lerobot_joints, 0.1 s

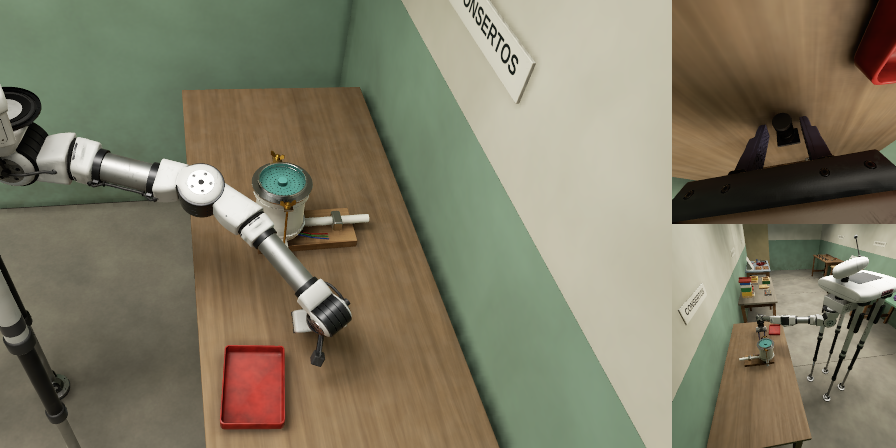R joints 32 87 113 45 93 97 33, 686 -436 19, 18 47 -86, -94 35 0, 44. Torso joints 673. Base. Camera 182 -1041 1200, 45 52 -73, 83 -54 13
{"j1.pos": 32.0, "j2.pos": 86.6, "j3.pos": 113.0, "j4.pos": 45.1, "j5.pos": 93.0, "j6.pos": 96.7, "j7.pos": 33.3, "grip.pos": 40, "t1.pos": 673.3, "forward.pos": 0.0, "left.pos": 0.0, "turn_left.pos": 0.0}

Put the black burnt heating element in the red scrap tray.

{"j1.pos": 32.0, "j2.pos": 86.5, "j3.pos": 113.0, "j4.pos": 45.1, "j5.pos": 93.0, "j6.pos": 96.7, "j7.pos": 33.4, "grip.pos": 3, "t1.pos": 673.3, "forward.pos": 0.1, "left.pos": 0.0, "turn_left.pos": 0.0}
